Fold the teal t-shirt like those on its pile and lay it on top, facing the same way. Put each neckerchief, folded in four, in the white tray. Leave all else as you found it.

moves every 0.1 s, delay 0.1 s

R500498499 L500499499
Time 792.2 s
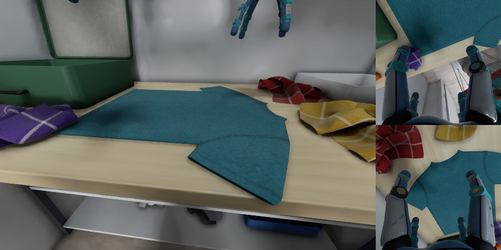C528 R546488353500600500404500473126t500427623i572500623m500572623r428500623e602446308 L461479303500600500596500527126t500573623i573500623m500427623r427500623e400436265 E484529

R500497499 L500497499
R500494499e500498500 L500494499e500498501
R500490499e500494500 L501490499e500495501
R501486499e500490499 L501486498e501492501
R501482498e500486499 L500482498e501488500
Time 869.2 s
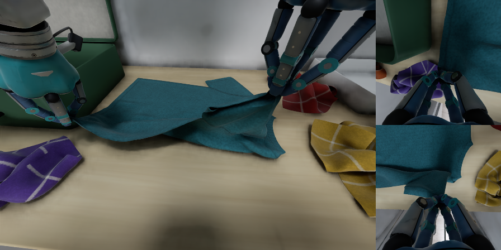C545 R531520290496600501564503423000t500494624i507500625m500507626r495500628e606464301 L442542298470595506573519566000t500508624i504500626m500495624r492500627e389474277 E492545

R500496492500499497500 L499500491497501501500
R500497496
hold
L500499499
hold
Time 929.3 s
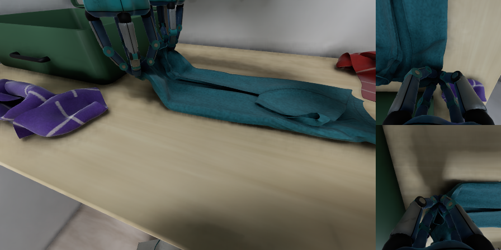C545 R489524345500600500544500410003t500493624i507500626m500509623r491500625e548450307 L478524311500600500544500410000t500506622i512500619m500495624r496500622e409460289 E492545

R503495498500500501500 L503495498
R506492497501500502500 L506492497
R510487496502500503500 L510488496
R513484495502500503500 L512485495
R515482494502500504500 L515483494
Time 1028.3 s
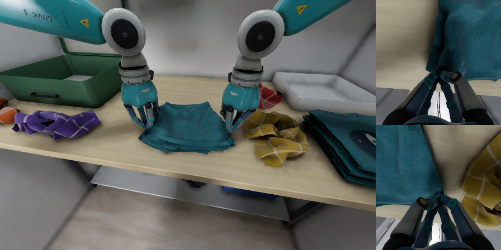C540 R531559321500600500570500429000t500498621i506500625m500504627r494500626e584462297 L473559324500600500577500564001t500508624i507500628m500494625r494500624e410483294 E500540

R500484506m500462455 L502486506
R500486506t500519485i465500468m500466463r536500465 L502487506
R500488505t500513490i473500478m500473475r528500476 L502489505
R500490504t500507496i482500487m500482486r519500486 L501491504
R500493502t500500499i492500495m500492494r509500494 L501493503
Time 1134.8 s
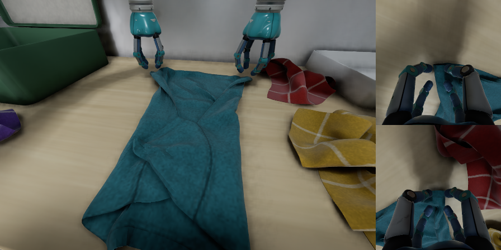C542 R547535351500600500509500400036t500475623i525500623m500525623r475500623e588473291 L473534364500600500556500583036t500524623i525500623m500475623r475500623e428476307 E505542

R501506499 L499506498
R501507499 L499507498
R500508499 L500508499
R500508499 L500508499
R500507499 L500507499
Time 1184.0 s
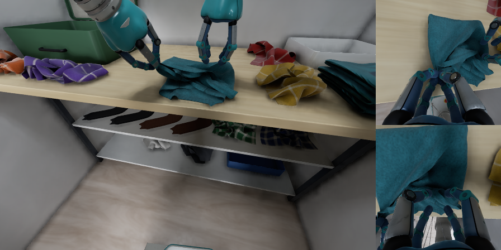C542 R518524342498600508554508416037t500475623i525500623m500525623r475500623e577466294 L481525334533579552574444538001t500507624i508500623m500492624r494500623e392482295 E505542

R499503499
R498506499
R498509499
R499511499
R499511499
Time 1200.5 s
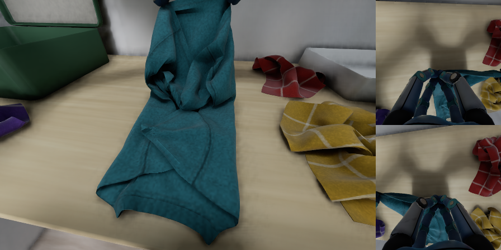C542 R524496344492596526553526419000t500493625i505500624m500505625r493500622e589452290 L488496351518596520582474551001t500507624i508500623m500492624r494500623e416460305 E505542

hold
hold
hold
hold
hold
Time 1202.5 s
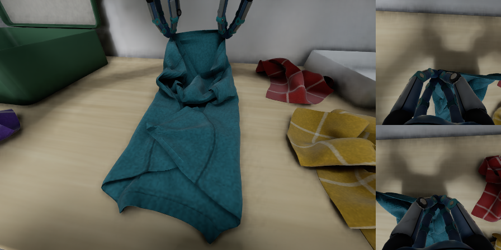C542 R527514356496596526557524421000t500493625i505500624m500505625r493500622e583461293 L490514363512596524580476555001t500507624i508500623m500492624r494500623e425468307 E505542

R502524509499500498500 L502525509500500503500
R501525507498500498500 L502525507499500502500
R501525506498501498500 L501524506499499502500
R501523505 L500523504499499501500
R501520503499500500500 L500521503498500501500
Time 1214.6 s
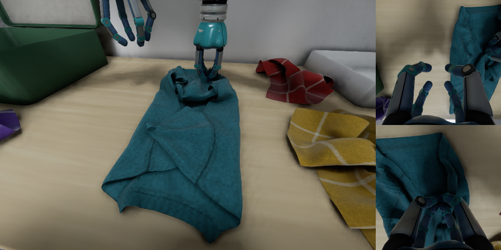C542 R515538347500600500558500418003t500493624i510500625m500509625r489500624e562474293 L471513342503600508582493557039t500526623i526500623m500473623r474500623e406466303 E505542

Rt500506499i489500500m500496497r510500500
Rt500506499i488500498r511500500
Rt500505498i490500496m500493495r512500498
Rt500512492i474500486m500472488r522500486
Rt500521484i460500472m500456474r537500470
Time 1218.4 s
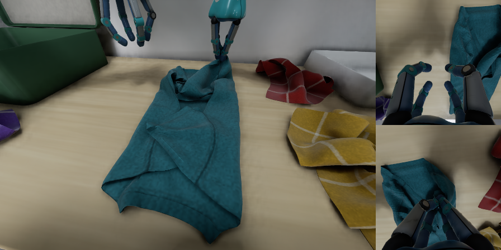C542 R525525353500600506549505413000t500499623i506500628m500510629r494500627e570467294 L471513342503600508582493557039t500526623i526500623m500473623r474500623e406466303 E505542

R522496507503508499500
R522499506502509500500
R521502505501509501500
R520505505501508501500
R518505504501507501500
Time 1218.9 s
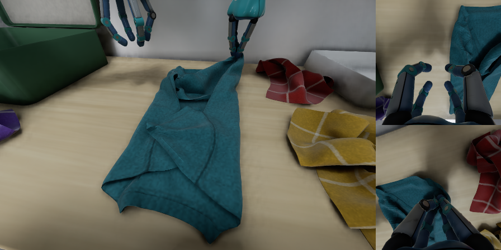C542 R537525357502600509534508406000t500499623i506500628m500510629r494500627e578466294 L471513342503600508582493557039t500526623i526500623m500473623r474500623e406466303 E505542

R514504502501506500500
R510504500501504500500
R505502500
hold
hold
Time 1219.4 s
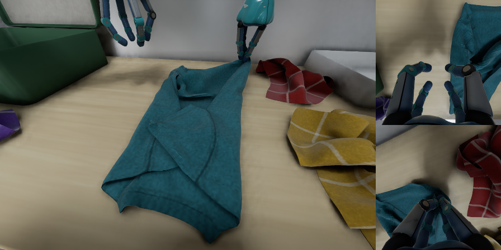C542 R543527358502599510527509404000t500499623i506500628m500510629r494500627e582467293 L471513342503600508582493557039t500526623i526500623m500473623r474500623e406466303 E505542

hold
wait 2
R500499499 L504500501t500497500i497500500m500503500r503500500
L510502504t500495499i493500498m500507498r507500498
R502500499501500501500 L516503506t500498500i498500500m500503500r502500500
R502501500501500502500 L519504508t500495498i491500497m500509497r508500497
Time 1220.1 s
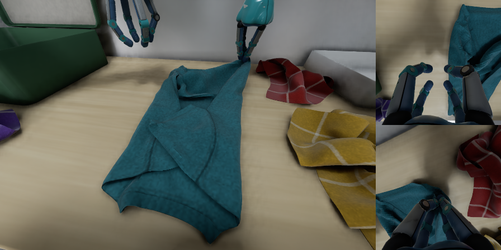C542 R543527358502599511527510404000t500499623i506500628m500510629r494500627e582467293 L474515343503600508582493558032t500523623i523500622m500477622r477500622e408467304 E505542

R502501500501500502500 L523505510501500500500t500501501i501500501m500499501r499500501
R502501499501500502500 L525506511i502500501r498500501
R503502499501500502500 L526506510501500499500
R502502500500500502500 L526506510
R501501500500500502500 L523505510501500500500
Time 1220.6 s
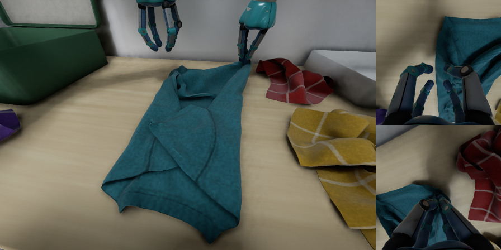C542 R544529359498599512526512404000t500499623i506500628m500510629r494500627e586469292 L488518349503600509582492557033t500524623i523500623m500477623r477500623e422468307 E505542

R501501499 L521504509m500499500
R502500499501500501500 L516503507
R501500499 L511502504
L506500502501500500500
L502499500
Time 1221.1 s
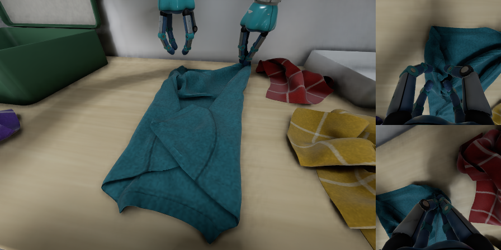C542 R544530359495599513526514404000t500499623i506500628m500510629r494500627e587470292 L497521353503600509582492557034t500524623i523500623m500476623r477500623e434469307 E505542

hold
R500498499
hold
L500499500t500498499i497500499m500503499r502500499
L501501503t500494497i492500497m500508497r508500497
L502503506499500500500t500498499i498500499m500502499r502500499
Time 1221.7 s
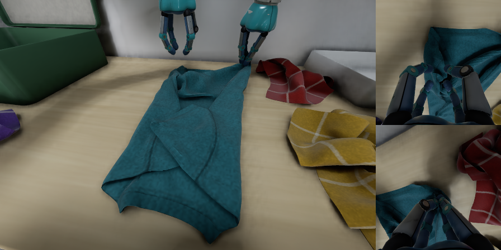C542 R544530359496599513526514404000t500499623i506500628m500510629r494500627e587470292 L497521353503599510581492557033t500523623i523500623m500477623r477500623e435469307 E505542

L503505508t500496499i494500498m500506498r506500498
L503508510499500500500t500493498i490500496m500510496r510500496
L502510510499500500500t500492497i489500495m500511495r511500495
L502512509499500500500t500504502i506500503m500494503r494500503
L503513507499500500500
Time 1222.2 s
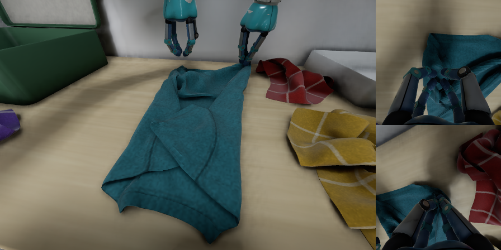C542 R544530359496599513526514404000t500499623i506500628m500510629r494500627e587470292 L498525358503600508581493558012t500514620i511500619m500488619r488500618e442471306 E505542

L502514506t500507503
L501515505
L501515503500500500500
L501513500i501500500
L500511499
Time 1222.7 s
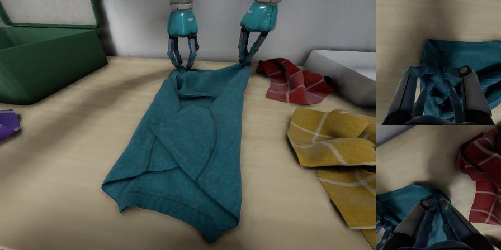C542 R544530359496599513526514404000t500499623i506500628m500510629r494500627e587470292 L499534362503600506581494558029t500521623i521500623m500479623r479500623e449475305 E505542

L500508499
L500505499
hold
hold
hold
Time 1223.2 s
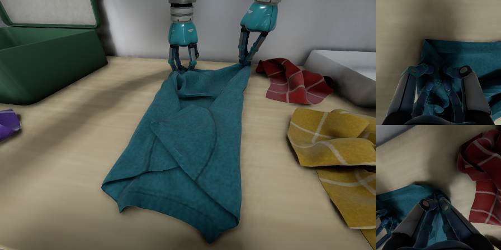C542 R544530359496599513526514404000t500499623i506500628m500510629r494500627e587470292 L499539361503600506581494558029t500521623i521500623m500478623r478500623e450477304 E505542

Lt500495500i495500500m500505500r505500500
hold
Lt500495500i495500500m500505500r505500500
Lt500495500i495500500m500506500r505500500
Lt500495500i495500500m500506500r505500500
Lt500495500i495500500m500506500r505500500
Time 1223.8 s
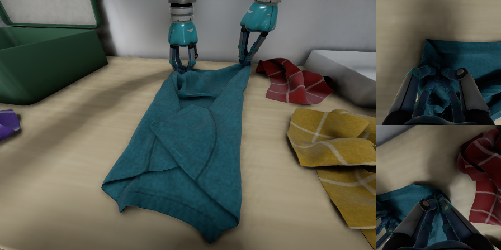C542 R544530359496599513526514404000t500499623i506500628m500510629r494500627e587470292 L499539361503600506581494558016t500515623i515500623m500485624r484500623e450477304 E505542

Lt500495500i494500500m500506500r506500500
Lt500495500i494500500m500506500r506500500
Lt500495500i494500500m500507500r506500500
Lt500494499i493500499m500507499r506500499
Lt500494500i492500500m500509501r507500500
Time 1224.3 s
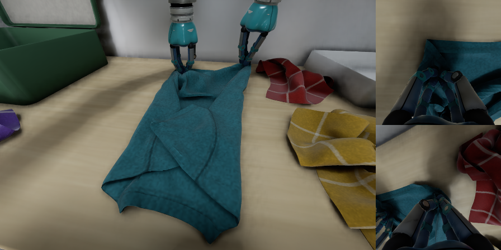C542 R544530359496599513526514404000t500499623i506500628m500510629r494500627e587470292 L499539362503600506581494558004t500508624i510500625m500491625r491500624e450477304 E505542

Lt500493499i490500500m500510499r509500501
Lt500497498i489500499r510500500
Lt500492495i486500494m500514494r514500494
Lt500480487i468500480m500531481r530500479
Lt500471479i456500463m500544464r541500462
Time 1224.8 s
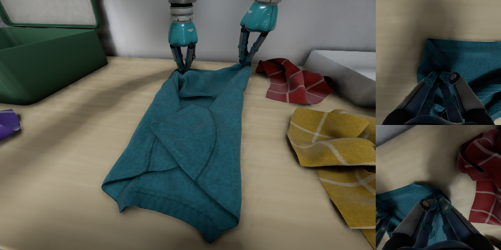C542 R544530359496599513526514404000t500499623i506500628m500510629r494500627e587470292 L499539362503600506581494558000t500506624i507500628m500494628r494500628e450477304 E505542

Lt500470475i453500456m500548456r543500456
Lt500471476r543500457
hold
hold
hold
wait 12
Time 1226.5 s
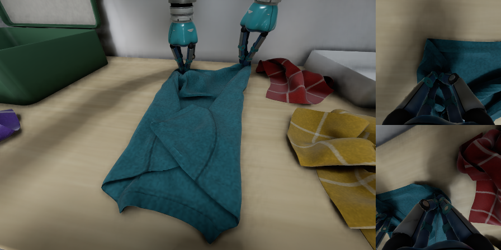C542 R544530359496599513526514404000t500499623i506500628m500510629r494500627e587470292 L499539362503600506581494558000t500503623i505500627m500495627r495500627e450477304 E505542

hold
hold
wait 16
L500499500
hold
hold
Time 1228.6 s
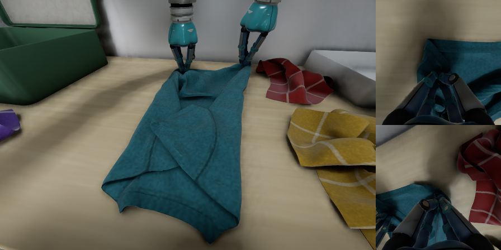C542 R544530359496599513526514404000t500499623i506500628m500510629r494500627e587470292 L499539362503600506581494558000t500503623i505500627m500495627r495500627e450477304 E505542

hold
hold
hold
L500499499
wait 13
L499495499
L499490500
L498484501
L497481501
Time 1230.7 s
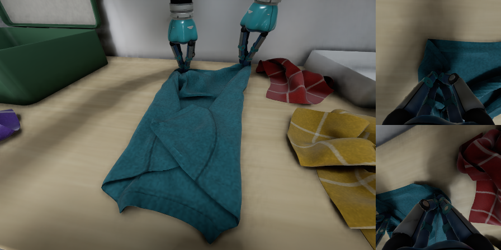C542 R544530359496599513526514404000t500499623i506500628m500510629r494500627e587470292 L499536362503600506581494558000t500503623i505500627m500495627r495500627e450476304 E505542

L495480501
L493481502
L490484503501498500500
L487486504501497500500t500489493i480500486m500521487r518500485
L482487505502496500500t500492495i486500488m500514488r514500489
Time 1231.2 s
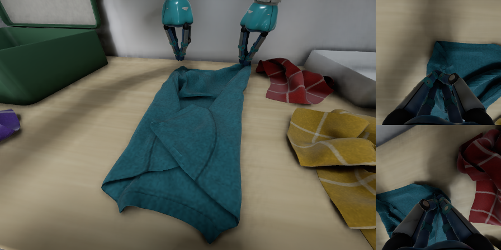C542 R544530359496599513526514404000t500499623i506500628m500510629r494500627e587470292 L495528364503600507580493559000t500503623i506500627m500495627r494500627e446471306 E505542

L479489506502496500500t500495496i489500490m500510490r511500491
L478492506501496500500t500496497i491500493m500508492r509500494
L479495505501496500500t500497498i492500495m500507495r508500496
L480499505501496499500m500508495r508500495
L480502505500496499500t500496498
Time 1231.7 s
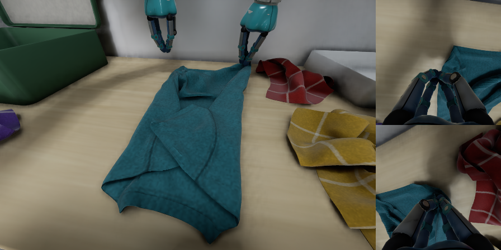C542 R544530359496599513526514404000t500499623i506500628m500510629r494500627e587470292 L484524367502599510576492565000t500505623i508500625m500493625r492500625e436469307 E505542

L482505504499496498500r508500495
L485506503499496498500i492500495
L487506502500497499500t500497498r508500496
L491505502500498499500
hold
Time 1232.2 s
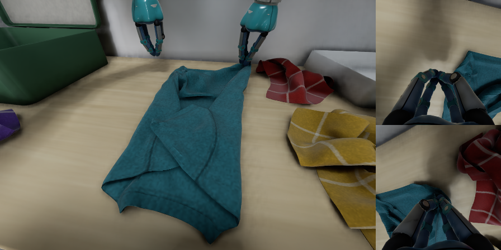C542 R544530359496599513526514404000t500499623i506500628m500510629r494500627e587470292 L476527370505599509571490570000t500505622i508500625m500494624r492500625e429471307 E505542

Lt500497498
L500498499
Lr507500496
L500498499500499500500i493500496m500507496
L504497497t500501499i498500497m500503497r502500497
L510495495500498500500t500509500i506500499m500494499r494500499
L516493493499496500500t500514500i511500499m500489499r488500499
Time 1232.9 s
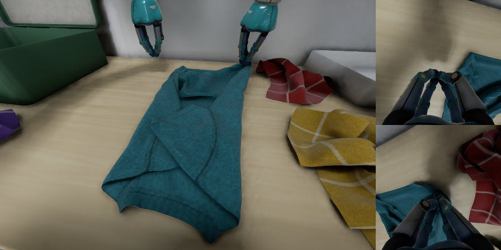C542 R544530359496599513526514404000t500499623i506500628m500510629r494500627e587470292 L476528370505599509570490571000t500505622i508500624m500493624r492500624e429472307 E505542

L520493491499495500500i511500500m500489500r489500500
L524495489499494500500i507500500r493500500
L525497489499493500500t500505500i506500500m500493500r494500500
L526499490499492500500t500506501i506500500m500493500r494500500
L526502491498491500500t500504501
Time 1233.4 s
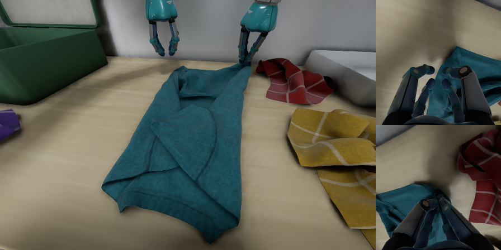C542 R544530359496599513526514404000t500499623i506500628m500510629r494500627e587470292 L487525365504600508562491578024t500520622i519500623m500482623r480500623e436471307 E505542

L524505491498490500500i503500500r498500500
L521508492499491500500i501500500m500499500
L515508495499493500500
L511506496499495500500i499500500
L506502497
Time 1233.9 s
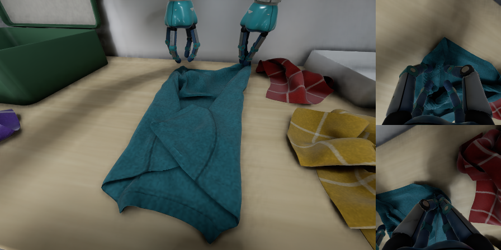C542 R544530359496599513526514404000t500499623i506500628m500510629r494500627e587470292 L499529361503600505549494587033t500524623i524500623m500477623r476500623e448472305 E505542

L502499499500499500500t500499501r501500500
hold
L500498499t500499500
hold
L500501499
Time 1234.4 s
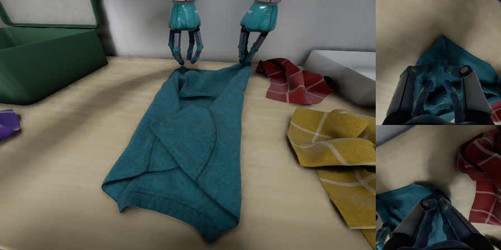C542 R544530359496599513526514404000t500499623i506500628m500510629r494500627e587470292 L500530361503600504546495588032t500523623i523500623m500477623r477500623e450472305 E505542

L500504500
L501507501
L502509501
L502511501
L501513500
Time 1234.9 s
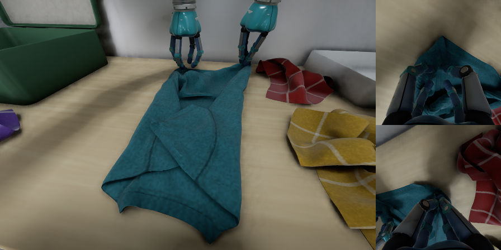C542 R544530359496599513526514404000t500499623i506500628m500510629r494500627e587470292 L501534361503600504546495588032t500522623i523500623m500477623r477500623e452474304 E505542

L500512500
L500511500
L500508499
L499505499
hold
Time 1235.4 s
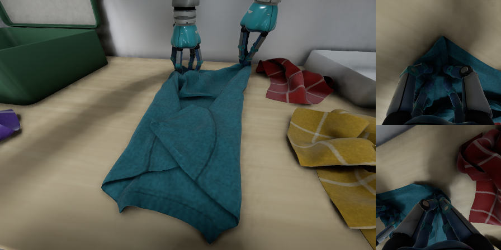C542 R544530359496599513526514404000t500499623i506500628m500510629r494500627e587470292 L501541362503600504546495588032t500522623i523500623m500477623r477500623e456477302 E505542

L500500499
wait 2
Lt500497500i496500500m500502501r504500500
Lt500495500i494500500m500504501r505500500
Lr505500500
Lt500495500i494500500m500504500r506500500
Lt500495500i494500500m500505500r506500500
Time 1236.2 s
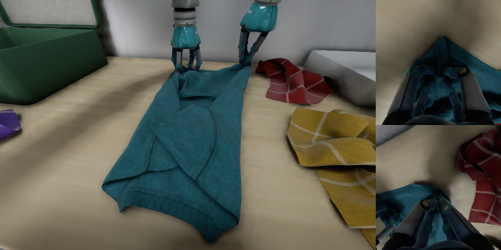C542 R544530359496599513526514404000t500499623i506500628m500510629r494500627e587470292 L501541362503600504546495588024t500518623i519500624m500481623r481500623e456477302 E505542

Lt500495500i494500499r506500499
Lt500495500i494500499m500504500r506500499
Lt500495500i494500500m500505500r506500500
Lt500495500i495500500m500505500r505500500
Lt500495500i494500500m500505500r505500500
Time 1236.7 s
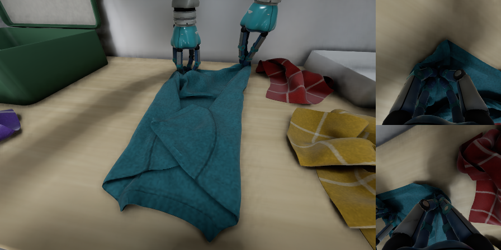C542 R544530359496599513526514404000t500499623i506500628m500510629r494500627e587470292 L501541362503600504546495588013t500512623i512500623m500485623r488500623e456477302 E505542

Lt500493499i493500499m500506500r506500499
Lt500492499i492500499m500506500r507500499
Lt500497498i491500501m500507499r509500500
Lt500490495i487500494m500510495r512500494
Lt500477487i471500479m500526483r528500481
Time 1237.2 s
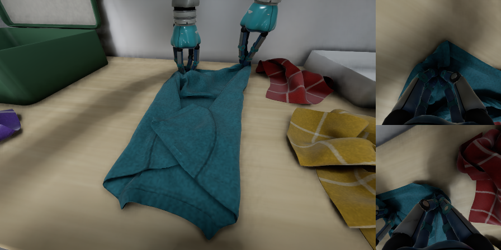C542 R544530359496599513526514404000t500499623i506500628m500510629r494500627e587470292 L501540362503600505546495588008t500510626i509500627m500489625r490500626e456477302 E505542

Lt500469478i461500461m500534470r538500464
Lt500468474i460500457m500535466r541500459
Lt500474477i463500461m500532469r536500463
Lt500474478
hold
hold
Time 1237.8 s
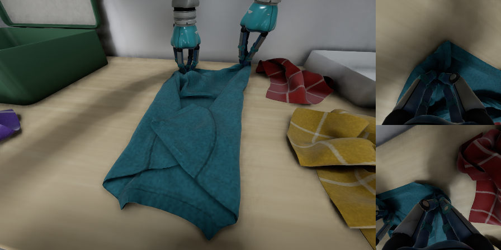C542 R544530359496599513526514404000t500499623i506500628m500510629r494500627e587470292 L501541362503600505546495588000t500504623i505500624m500495621r495500624e456477302 E505542

L500501499r537500463
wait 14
L500499499
L499496499
L498492499
L497488500
L497485500
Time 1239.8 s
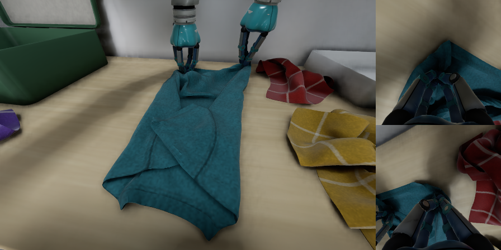C542 R544530359496599513526514404000t500499623i506500628m500510629r494500627e587470292 L501539362503600504546495588000t500504623i505500624m500495621r494500624e454477303 E505542

L497484500
L496484501
L497486501
L498489500
L498492499
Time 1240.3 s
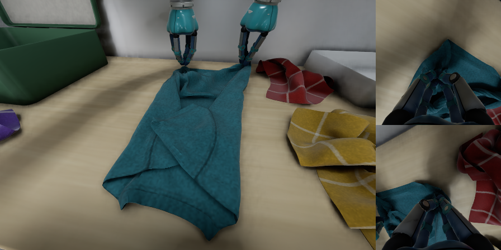C542 R544530359496599513526514404000t500499623i506500628m500510629r494500627e587470292 L499532363503600504546495588000t500504623i505500624m500495621r494500624e452473304 E505542

L499495499
Lt500475480i464500465m500530472r535500467
Lt500481486i471500476m500523482r528500477
Lt500487491i480500485m500515489r519500486
Lt500491493i485500489m500509493r514500490
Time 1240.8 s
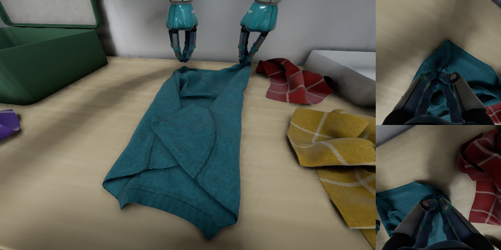C542 R544530359496599513526514404000t500499623i506500628m500510629r494500627e587470292 L499530363503600504546495588000t500505623i506500625m500495621r494500624e451472304 E505542

R500499499 L500500498t500500497i495500494m500501497r505500495
R499500498 L501501497499500501500t500516500i513500499m500485501r487500499
R498501497 L501502497t500521500i526500500m500474502r475500500
R498501496 L502503497t500523501i525500501m500475503r475500501
R498501496 L501506498t500515500r483500501
R498501496 L501506498i507500500m500493500r493500500
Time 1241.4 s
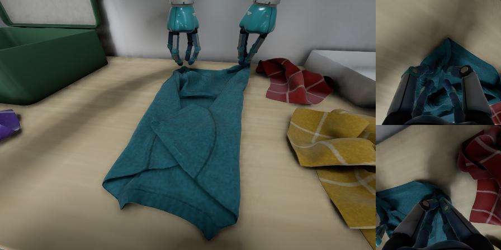C542 R544531358496599513526514404000t500499623i506500628m500510629r494500627e587470292 L499532362502600503546496588036t500525623i525500624m500475623r475500624e452473304 E505542

R498502496 L500506499t500502500m500498500
R498502496 L500505499
R498501497 L500504499
R499500497 L500503499i499500499r501500499
R499499498 Lm500501500
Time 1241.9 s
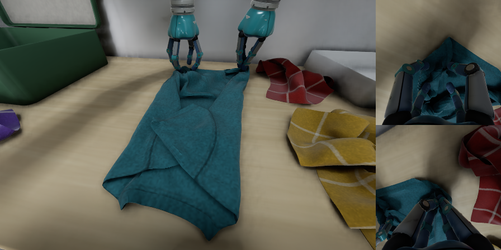C542 R543533356496599513526514404000t500499623i506500628m500510629r494500627e588471291 L499536362502600503546496588050t500532623i532500624m500468623r468500624e453475304 E505542

Lt500499500
hold
hold
L500500499
L500502499
L500504499
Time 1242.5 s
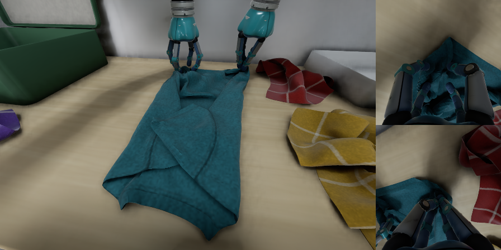C542 R543533356496599513526514404000t500499623i506500628m500510629r494500627e588471291 L499537362502600503546496588048t500531623i531500623m500469623r469500623e453475303 E505542

L499505499
L499506499
L500506499500500500500
L501504499
L501502499t500498500i496500499m500504499r503500499
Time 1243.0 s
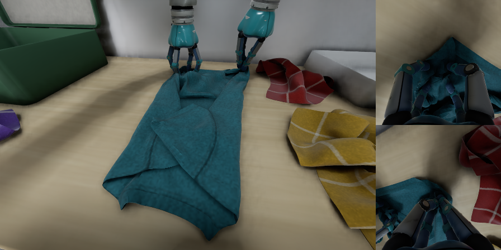C542 R543533356496599513526514404000t500499623i506500628m500510629r494500627e588471291 L499540362502600503546496588048t500531623i531500623m500469623r469500623e454477303 E505542

Lt500495499i491500498m500509498r509500498
L499500499t500492498i487500496m500512496r512500497
Lt500494499i491500498m500509498r508500498
Lt500497500i497500500m500503500r503500500
Lr499500501
